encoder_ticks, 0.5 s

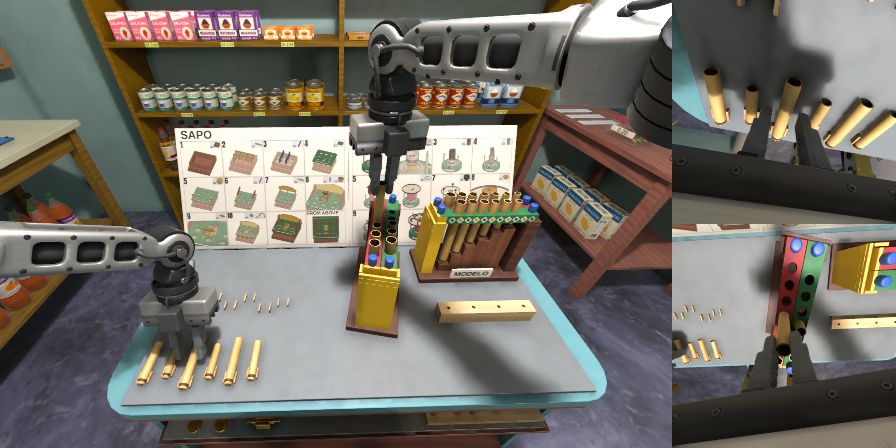R joints 110 10 -114 57 -63 85 29, 559 -80 286, 0 0 -100, 21 -98 0, 15. L joints 86 44 -121 85 -76 71 -143, 392 268 36, -35 -1 -94, 3 -100 0, 28. Torso joints 477. Base. Head 0 39. Camera 126 0 552, 78 0 -63, 0 -100 0
3295,2165,755,2698,1331,3011,2384,15,3022,2548,672,3020,1184,2859,425,28,477,0,0,2048,2048,2491

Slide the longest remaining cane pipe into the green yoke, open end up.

3296,2165,756,2698,1331,3012,2384,10,3012,2544,663,3015,1180,2839,424,18,477,0,0,2048,2048,2490
